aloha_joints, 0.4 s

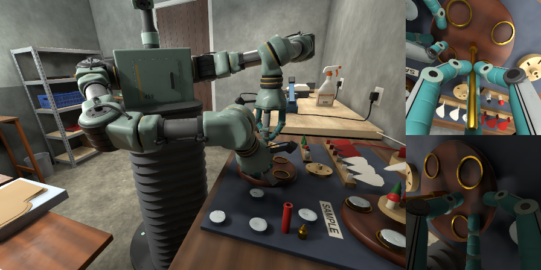R joints 72 -5 -82 66 -101 75 -73, 452 236 53, -26 59 -77, 32 -70 -64, 30, tips 0 -23 146, 20 12 146, -19 12 146. L joints 106 60 -105 126 -116 102 -135, 392 283 137, 0 0 -100, -98 -22 0, 3, tips 0 9 146, 10 -5 146, -8 -4 147. Torso joints 343. Base. Camera 832 -74 352, -89 29 -35, 33 94 -6
[1.858, 1.043, -1.836, 2.193, -2.018, 1.781, -2.352, 0.02, 0.000, 0.009, 0.146, 0.010, -0.005, 0.146, -0.008, -0.004, 0.147, 1.260, -0.087, -1.431, 1.149, -1.763, 1.306, -1.271, 0.21, 0.000, -0.023, 0.146, 0.020, 0.012, 0.146, -0.019, 0.012, 0.146, 0.343, 0.000, 0.000, 0.000]

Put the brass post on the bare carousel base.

[1.865, 1.042, -1.845, 2.190, -2.013, 1.775, -2.377, 0.07, 0.000, 0.014, 0.146, 0.013, -0.007, 0.146, -0.011, -0.006, 0.147, 1.253, -0.090, -1.435, 1.141, -1.764, 1.306, -1.276, 0.29, 0.000, -0.023, 0.146, 0.024, 0.019, 0.149, -0.025, 0.021, 0.148, 0.342, 0.000, 0.000, -0.001]
